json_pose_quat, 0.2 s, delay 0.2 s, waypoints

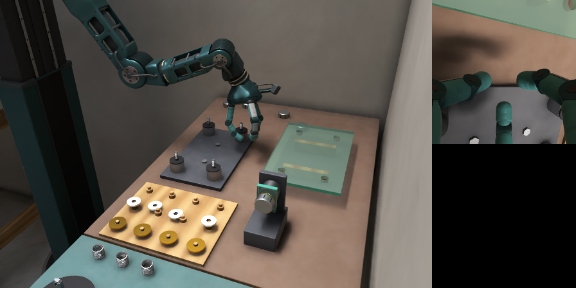R 599 21 72, 25 -37 -90, -38 -89 26, 33, tips 0 -24 152, 21 12 152, -22 13 152. Base. Camera 872 -921 619, -32 80 -51, 93 35 -3
{"arm": {"position": [0.599, 0.021, 0.072], "rotation": [0.162, 0.958, -0.171, 0.161], "gripper": 0.033, "thumb": [0.000, -0.024, 0.152], "index": [0.021, 0.012, 0.152], "middle": [-0.022, 0.013, 0.152]}, "base": [0.000, 0.000, 0.000]}

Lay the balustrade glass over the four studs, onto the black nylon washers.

{"arm": {"position": [0.628, 0.000, 0.077], "rotation": [0.254, 0.936, 0.052, 0.239], "gripper": 0.036, "thumb": [0.000, -0.026, 0.152], "index": [0.023, 0.014, 0.152], "middle": [-0.023, 0.013, 0.153]}, "base": [-0.001, 0.000, 0.000]}
